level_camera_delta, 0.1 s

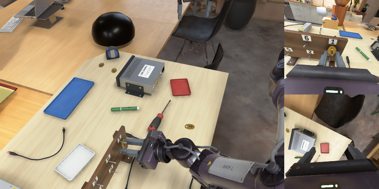R 198 497 987, 0 100 0, 99 0 15, 110. L -82 670 442, -84 38 38, 38 -7 92, 26. Camera 785, -3 70 71, 100 5 0

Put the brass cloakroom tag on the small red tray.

R500500500 L500500499500500500495
